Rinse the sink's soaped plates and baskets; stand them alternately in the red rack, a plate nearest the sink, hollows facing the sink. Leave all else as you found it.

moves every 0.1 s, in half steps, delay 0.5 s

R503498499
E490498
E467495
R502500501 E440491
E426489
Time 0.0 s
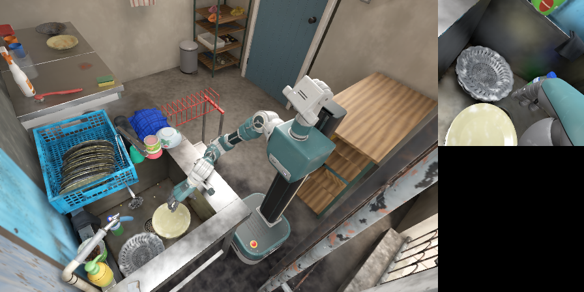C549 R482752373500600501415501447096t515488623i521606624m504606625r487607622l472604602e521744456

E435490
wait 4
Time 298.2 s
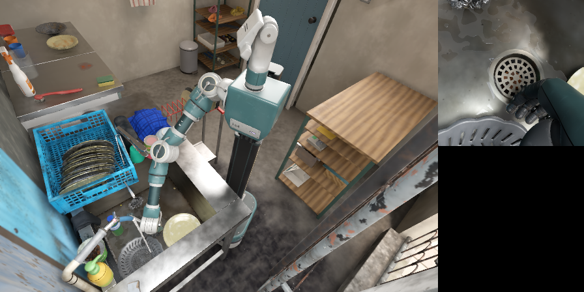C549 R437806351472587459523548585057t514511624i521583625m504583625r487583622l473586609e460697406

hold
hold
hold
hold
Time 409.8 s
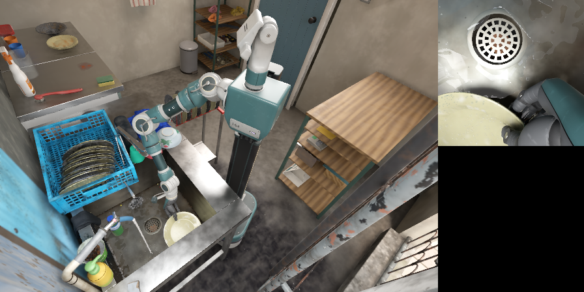C549 R471801376552562441444577531001t516548621i521565625m504562624r487561622l472563609e436685436

R498442514510518510500t502517491i499489496m500493498
R498438514510522510500t502519490i499488496m500493497
R494438508508528504500i499487496m500492497r500501500
R488440496506534500500
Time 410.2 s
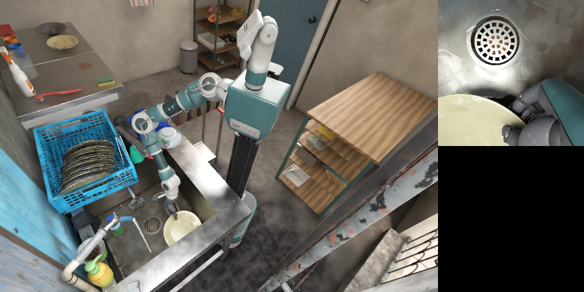C549 R471798376549564441443575534000t516549621i521565625m504562624r488559621l472563609e435684437

R480444485504542492500e486472508
R473446477500548486500r500498500e486470508
R469446471498552484500
R469444469498554482500
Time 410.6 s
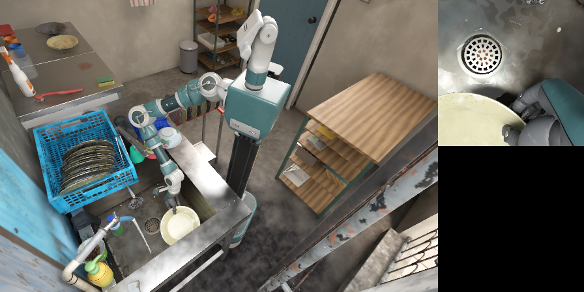C549 R469787379536571440444568548000t516550621i521564624m504562624r488557621l472563609e432679441

R471440465497554480500r500502500l500499500
R473438465495552478500
R475436463495552478500
R477434461493552478500r500498500
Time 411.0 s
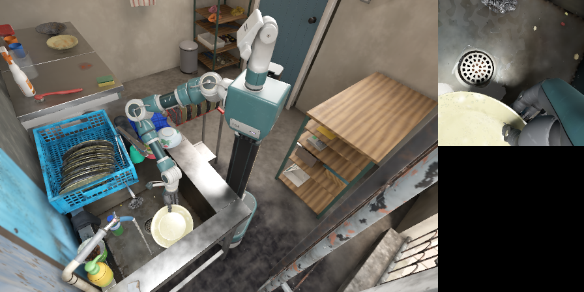C549 R464775375520571433466570563000t516550621i520565625m504561624r488557621l472563609e429674443

R481432458493550476500
R483430458493548474500e492474504
R485430458491546474500t501519490i500486495r500502500
R487434460491542476500
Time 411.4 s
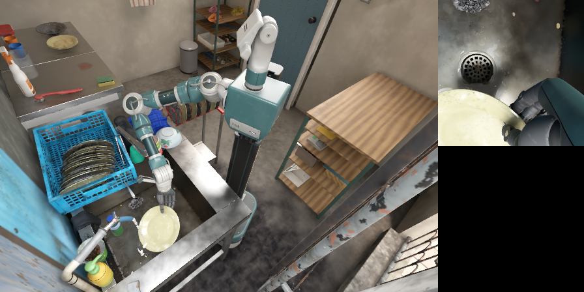C549 R456763368503568427503573568000t516550621i520565625m504561624r488558621l472562609e427669446

R493448470493532480500
R497464480496520486500r500498499
R500482490496510494500
hold
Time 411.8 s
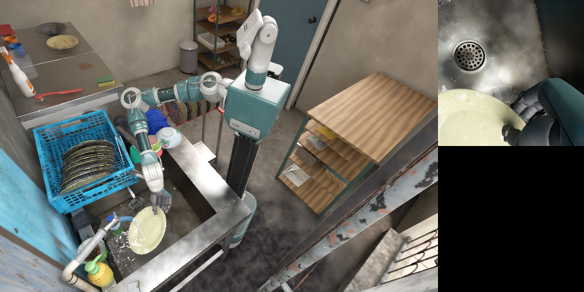C549 R451749359488566426539571558000t516550621i520565625m504561624r488556621l472562609e426665447

hold
hold
hold
R504498502500500500500
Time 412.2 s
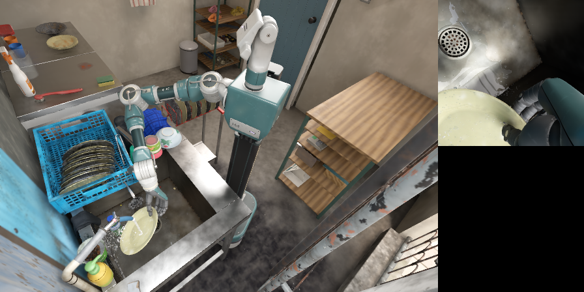C549 R449740353481566427559567545000t516550621i520565624m504561624r488558620l472562609e425662448

R506496500500504496500
R510492496500508488500
R516488490497516476500
R520484487497520468500
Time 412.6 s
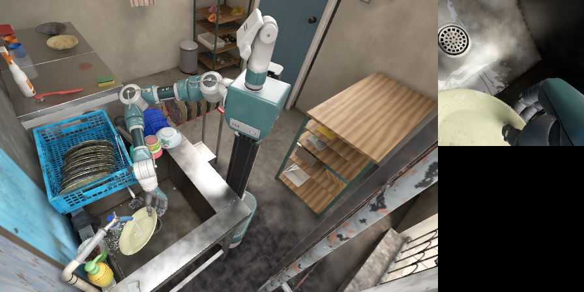C549 R449739353481565427559567544000t516550621i521565624m504561624r488556620l472562609e425662448

R522484493497520470500
R520486503497516476500
R518490516498510484500
R515496524500504492500
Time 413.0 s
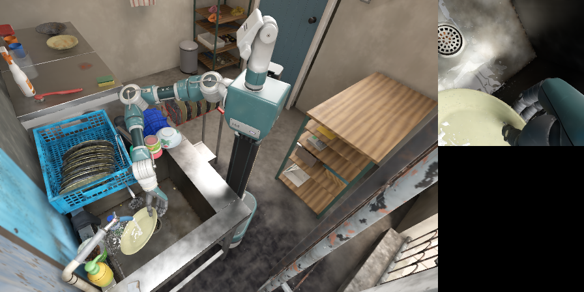C549 R450738352482566427565563542000t516550621i521565624m504561624r488556620l472562609e425662448

R511498520
R506498512
R502498500
R500498490
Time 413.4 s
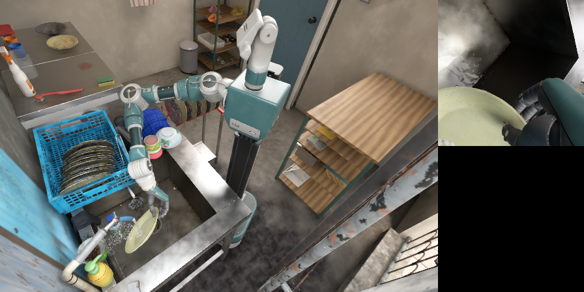C549 R454736352486568429581549531000t516550621i521565624m504560624r488556620l472562609e425662450

R495498478
R493498470
R491498466
R493498466
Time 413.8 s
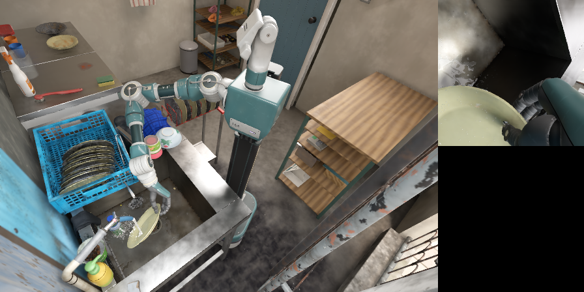C549 R455736355487569429583547531000t516550621i521565624m504560624r488556620l472562609e425661453

R493498472t500518490i500485495
R495498480
hold
R504498502
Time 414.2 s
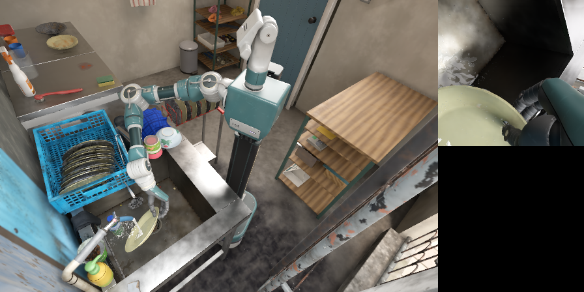C549 R454736350487569429583547531000t516550621i521565624m504560624r488556620l472562609e425663450

R506498514
R511494526500502500500
R513482538498504492500
R517468546497506480500
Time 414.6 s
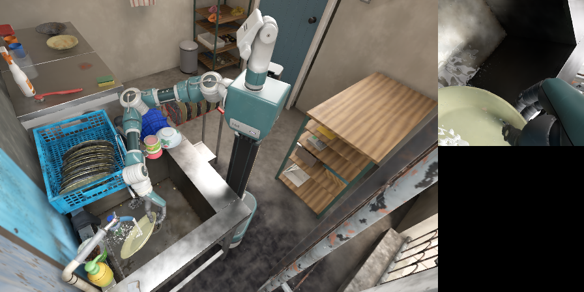C549 R452736345487569429583547531000t516550621i521565624m504560624r488556620l472562609e426664445

R517450554497510468500
R520436558495514460500
R517436556493516456500
R515444552493516454500
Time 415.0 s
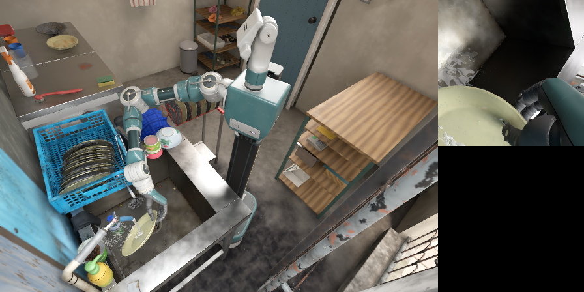C549 R453735348487569429583547530000t516550621i521565624m504560624r488556620l472562609e426664447

R511452544491518456500
R509458536491520458500
R507464526489520460500
R506466518487520462500
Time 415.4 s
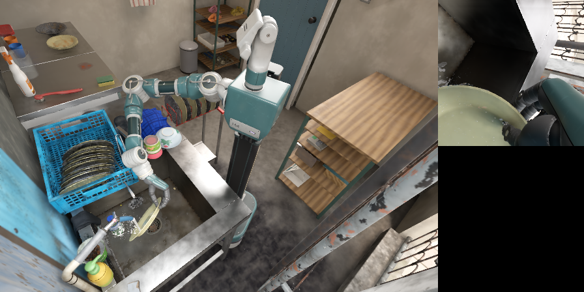C549 R457724359497569428594526522000t516550621i521565624m504560624r488556620l472562609e425658460

R504470508485520466500
R502472502483520468500t500516491
R502476494481522470500
R500480488479524471500
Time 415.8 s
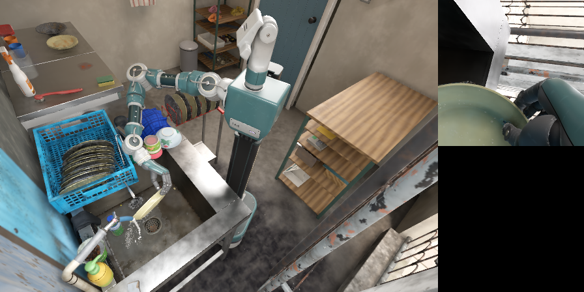C549 R459715368508564423600497507000t516551621i521565624m504560624r488556620l472562609e427652474

R499484480477524473500
R497486474477526475500
R497490470475530475500
R497494464473532477500e502542484
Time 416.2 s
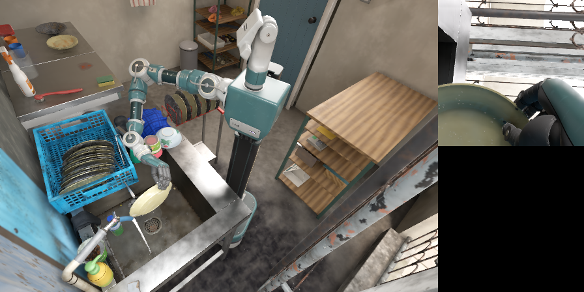C549 R459709369510553416596473495000t516551621i521565624m504560624r488556620l472562609e429649479

R497500460469536477500
R495504454467538479500
R495510456467542481500
R495510460468544483500
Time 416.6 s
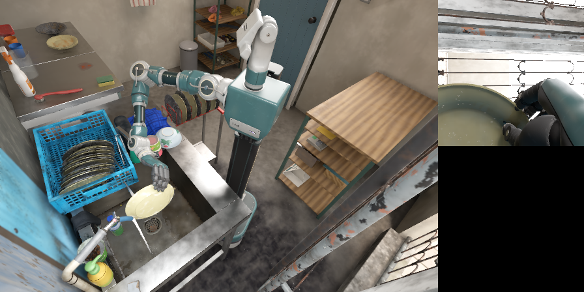C549 R458705364503538408587453484000t516551621i521564624m504560624r488556620l472562609e430652480

R497510470474536487500
R498508482484524492500
R500502492492512496500
hold
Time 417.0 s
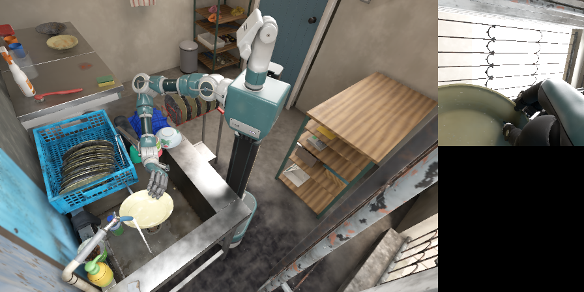C549 R456705355483519403572436475000t516551621i521564624m504560624r488557620l472562609e431664476

R504498500498502500500
hold
hold
Rt501516492r500499500
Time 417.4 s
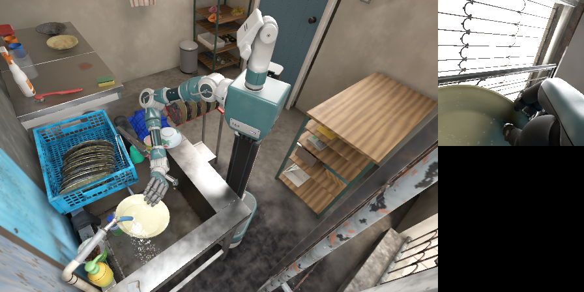C549 R454707349463507407560426471000t516551621i521564624m504560624r488557620l472562609e437681471

hold
hold
R504496502
hold
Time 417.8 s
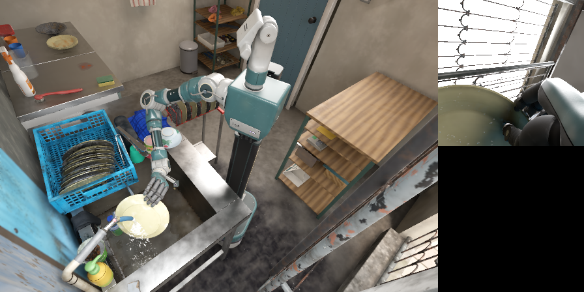C549 R454707349462506408560425471000t516551621i521564624m504560624r488557620l472562609e438683471

R504498500
hold
hold
hold
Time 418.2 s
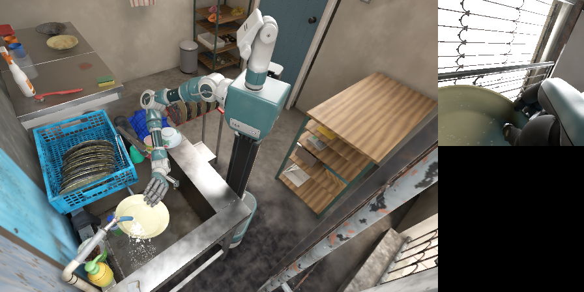C549 R454707349462506408560425471000t516551621i521564624m504560624r488557620l472562609e438683471

hold
Rr500498499
hold
hold
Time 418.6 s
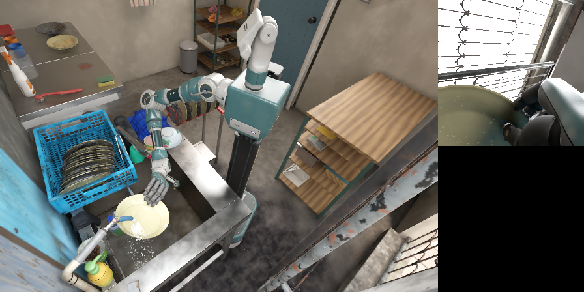C549 R454707349462506408560425471000t516551621i521564624m504560624r488557620l472562609e438683471

hold
hold
hold
hold
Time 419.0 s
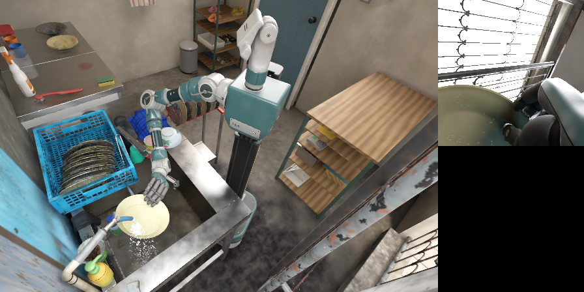C549 R454707349462506408560425471000t516551621i521564624m504560624r488556620l472562609e438683471

hold
hold
hold
hold
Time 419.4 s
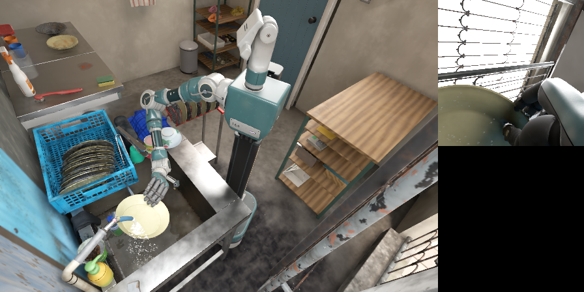C549 R454707349462506408560425471000t516551621i521564624m504560624r488556620l472562609e438683471

hold
hold
hold
hold
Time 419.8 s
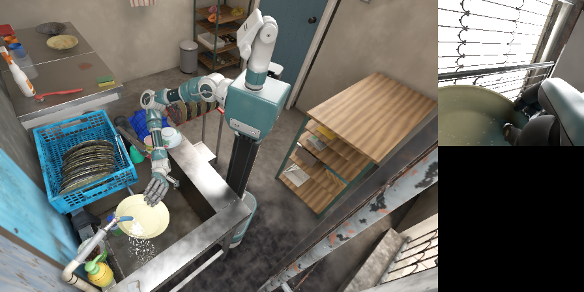C549 R454707349462506408560425471000t516551621i521564624m504560624r488556620l472562609e438683471

Rt502515492r501497499
hold
hold
hold
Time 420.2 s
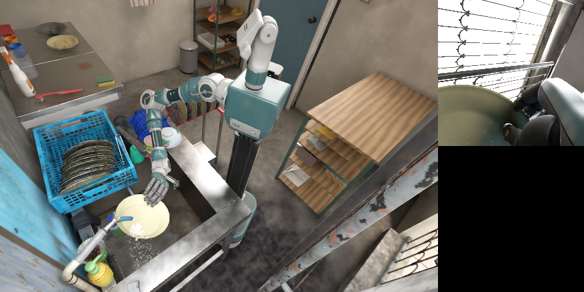C549 R454707349462506408560425471000t516551621i521564624m504560624r488556620l472562609e438683471

Rt501515492r500499500
hold
hold
hold
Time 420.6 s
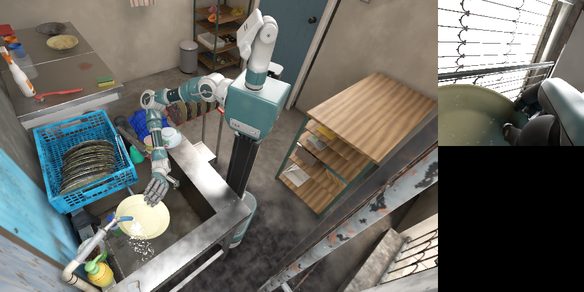C549 R454707349462506408560425471000t516551621i521564624m504560624r488555620l472562609e438683471

hold
hold
hold
hold
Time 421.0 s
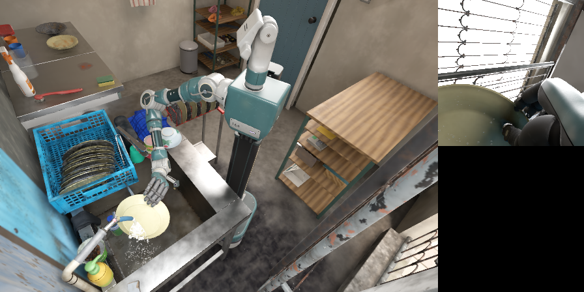C549 R454707349462506408560425471000t516551621i521564624m504560624r488556620l472562609e438683471

hold
hold
hold
hold
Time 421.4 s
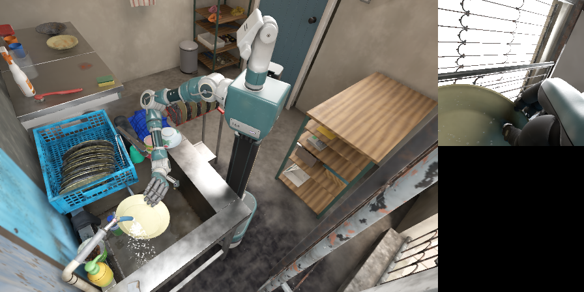C549 R454707349462506408560425471000t516551621i521564624m504560624r488556620l472562609e438683471

hold
R498498502498504496500
R492498502494508492500
R494498502492510488500
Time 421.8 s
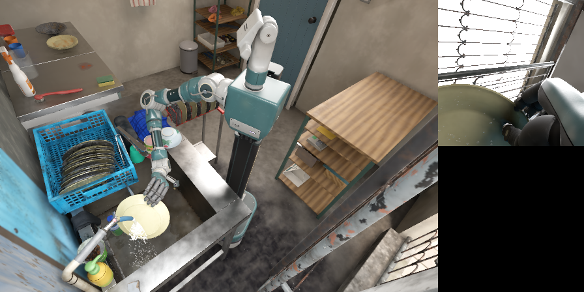C549 R454707349462506408560425471000t516551621i521564624m504560624r488556620l472562609e438683471

R498500502492512486500
R512500500
R522498499498504496500
R522496497
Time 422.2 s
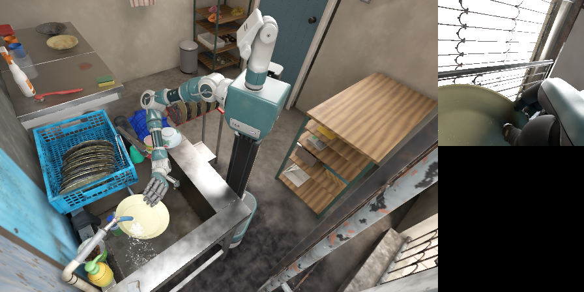C549 R453707349460506408558424470000t516551621i521564624m504560624r488556620l472562609e438683471

R516498500
R506500500
R498500502
R488498502
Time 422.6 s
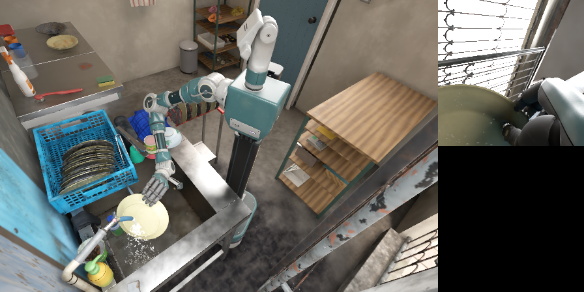C549 R453707349455505411550419470000t516551621i521564624m504560624r488556620l472562609e441687471

R478498505t501514493m500495498r500498498
R474498505
R476498505
R482496502
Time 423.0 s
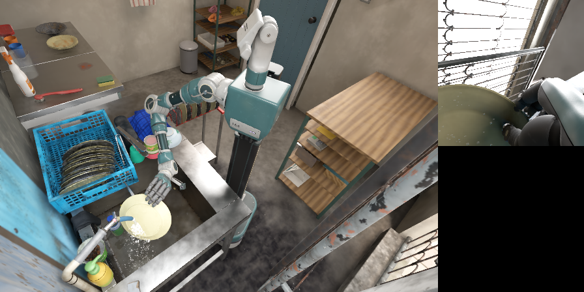C549 R456707349455505411549418470000t516551621i521564624m504560624r488556620l472562609e442688471

R486498502
R492498502e492490496
R496498502
hold
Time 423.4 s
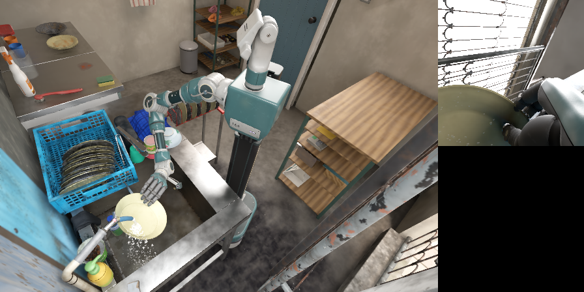C549 R451707350455505411549418470000t516550621i521564624m504559624r488555619l472562609e441687471

R506500500
R512498500
R516496502500498500500
R520486511502490502500
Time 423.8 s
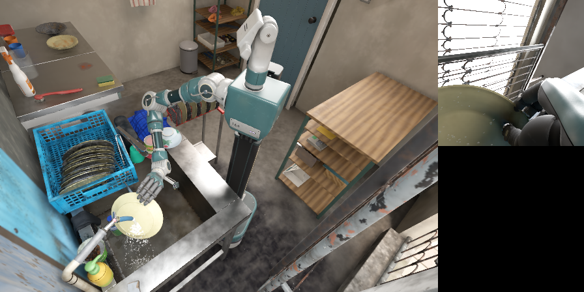C549 R448707350455505411549418470000t516550621i521564624m504559624r488555619l472562609e439685471

R525472525504478504500
R529452547508462508500
R532440565512450512500
R532438585514446516500
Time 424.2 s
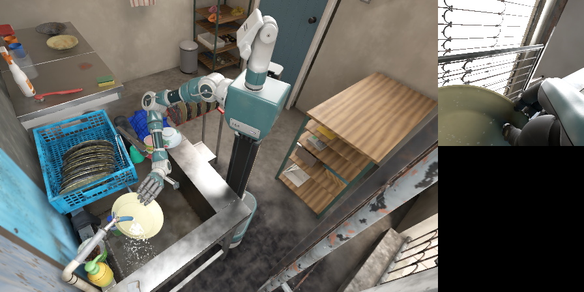C549 R448706350455505411549418470000t516550621i521564624m504559624r488555619l472562609e439685471

R529444599516446516500
R523454613518446518500
R519462622519446520500
R515470630519448522500
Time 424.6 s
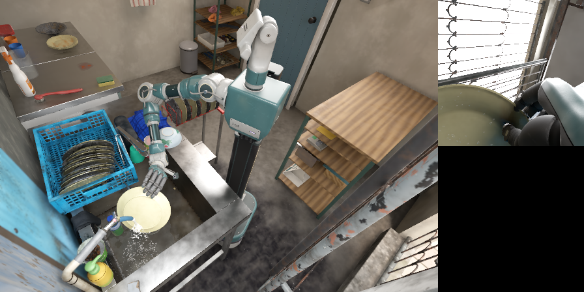C549 R453701355468507405555420475000t516550621i521564624m504559624r488555619l472562609e435675475

R512474634519450522500
R508480636521452521500
R504484636523454521500
R500488638523454519500
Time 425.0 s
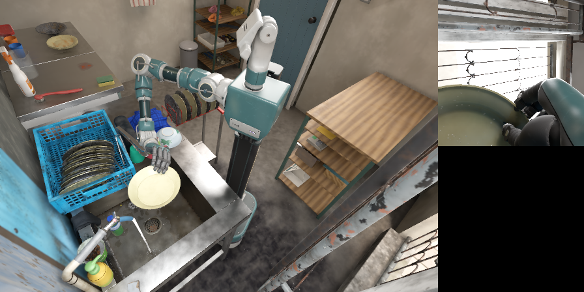C549 R460690378508519402572431492000t516550621i521564624m504559624r488555619l472562609e431645484

R496488638522456517500
R492490638522458517500
R490492638522458515500
R486492638522460515500
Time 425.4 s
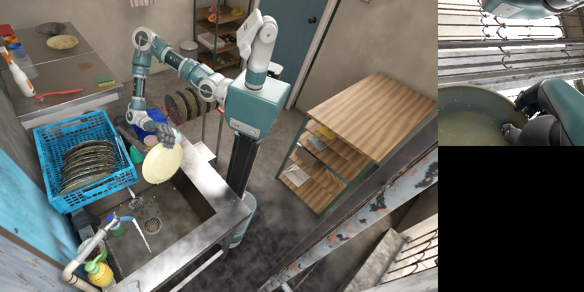C549 R463686406536536414581442509000t516550621i521564624m504559624r488555619l472562609e436618488

R482494637522462513500
R478496637524462511500
R476498635524462509500
R472502635522462507500
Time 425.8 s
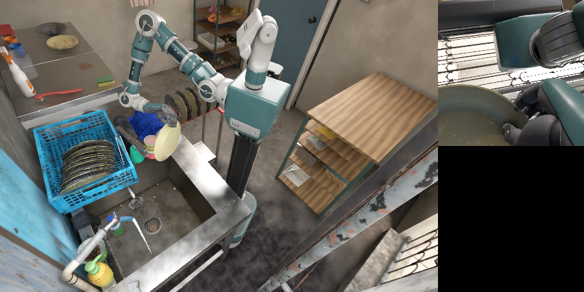C549 R463684435553554434583450526000t516550621i521564624m504559624r488555619l472562609e443600487

R470508633520462503500
R466514633518460502500
R461522631516460500500
R457530627514460496500
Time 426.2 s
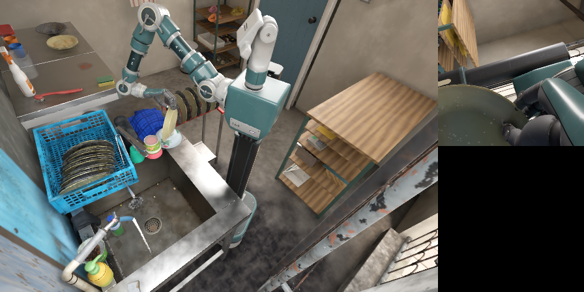C549 R459684464562568460578452539000t516550621i521564624m504559624r488555619l472562609e447592484

R455538625512460490500
R453544623510460488500
R453548621508458486500
R455550615508460482500
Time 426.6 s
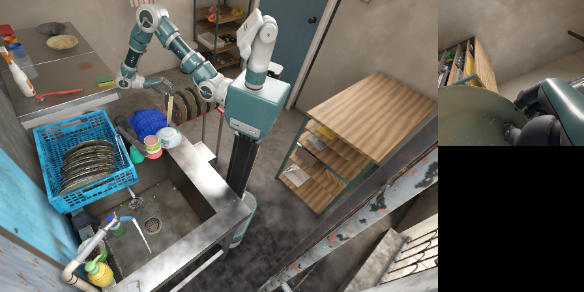C549 R452686493567573486567448553000t516550621i521564624m504559624r488555619l472562609e446592483

R459550605506462482500t500514494i499485495m501494498
R468542581504470486500
R481528553504480490500
R493512524t500516492l500499500
